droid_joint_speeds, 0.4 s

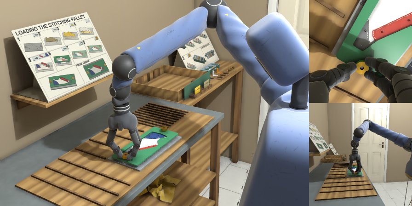R joints 122 30 -120 113 -68 20 -37, 699 -128 58, 0 1 -100, -89 -45 0, 16, tips 0 -20 177, 15 18 177, -15 19 178. Torso joints 477. Base. Camera -132 906 826, 51 -77 -39, -84 -54 -3

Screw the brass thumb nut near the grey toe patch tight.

[-0.10, 0.05, 0.15, -0.01, -0.14, -0.06, 1.77, 1.00, 0.000, 0.000, 0.000, 0.000, 0.000, 0.000, 0.000, 0.000, 0.000, 0.002, 0.000, 0.000, 0.000]
